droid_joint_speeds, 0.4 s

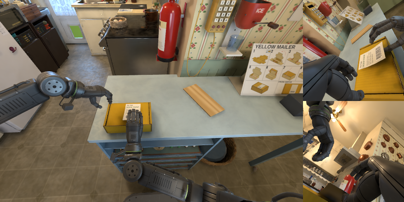R joints 11 6 -69 103 82 69 -86, 441 78 912, 97 5 -25, 26 -9 96, 39, tips 12 13 104, 18 65 105, 3 65 105, -11 66 102, -23 67 92. L joints 72 67 -75 113 96 -49 -19, 495 196 937, 6 -11 -99, -50 86 -13, 31, tips 12 -18 104, 18 -61 106, 3 -61 105, -10 -62 103, -23 -64 92. Torso joints 680. Base. Head -3 48. Camera 140 9 1349, 66 -4 -75, -5 -100 1

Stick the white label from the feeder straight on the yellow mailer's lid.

[0.00, 0.02, -0.01, 0.02, 0.00, -0.02, 0.00, 0.51, 0.000, 0.000, 0.000, 0.000, 0.000, 0.000, 0.000, 0.000, 0.000, 0.000, 0.000, 0.000, 0.000, 0.000, 0.000, 0.13, -0.81, -0.14, -0.54, 0.11, -0.35, -0.19, 0.55, 0.000, 0.000, 0.000, 0.000, 0.000, 0.000, 0.000, 0.000, 0.000, 0.000, 0.000, 0.000, 0.000, 0.000, 0.000, 0.001, 0.000, 0.000, 0.000, 0.00, 0.00]
